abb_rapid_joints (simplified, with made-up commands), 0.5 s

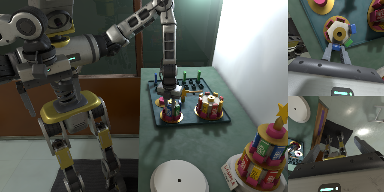R joints 126 32 -96 99 -58 98 -113, 389 -108 1220, 0 0 -100, 0 -100 0, 110. L joints -31 133 -15 125 -84 37 159, 282 407 928, -8 13 -99, 87 49 0, 26. Torso joints 470. Base. Camera 887 -159 1525, -69 47 -55, 57 82 -2
T_ROB_R: MoveAbsJ [126.0,32.1,-96.3,98.7,-57.9,98.2,-112.6], v10, fine, tool0;
T_ROB_R: g_MoveTo 110.0;
T_ROB_L: MoveAbsJ [-31.0,132.7,-15.0,124.7,-84.2,37.1,158.9], v10, fine, tool0;
T_ROB_L: g_MoveTo 25.6;
Set_torso [470.2];
Set_base [0.0,0.0,0.0];

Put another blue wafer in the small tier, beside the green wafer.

T_ROB_R: MoveAbsJ [126.0,32.0,-96.3,98.6,-57.8,98.3,-112.6], v10, fine, tool0;
T_ROB_L: MoveAbsJ [-33.6,131.9,-14.1,123.9,-86.1,35.9,160.4], v30, fine, tool0;
T_ROB_L: g_MoveTo 22.8;
